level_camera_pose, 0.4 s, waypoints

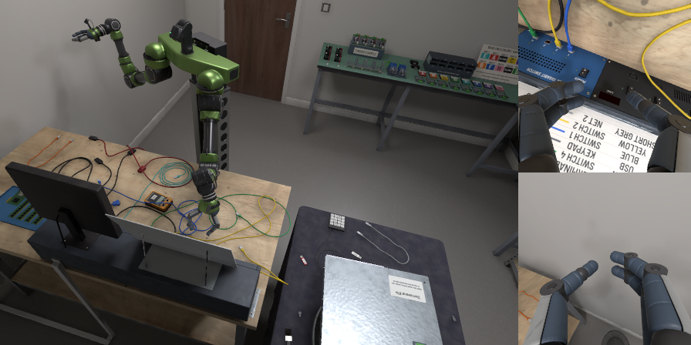R -1056 806 1873, -95 27 -17, -17 0 98, 18, tips 0 -18 145, 12 17 147, -12 17 147. L -163 1104 732, -31 77 -55, 95 28 -15, 58, tips 0 40 139, 12 -35 137, -12 -35 137. Base. Camera 2107, 6 70 71, 100 -8 0
R236702718405527483483500598018t500500500i500500500m500500500 L459776433469577445595528485058t500500500i500500500m500500500 B500500500

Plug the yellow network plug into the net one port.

Rm500501500 L476772427473553420571567521028t500482490i500512493m500512493
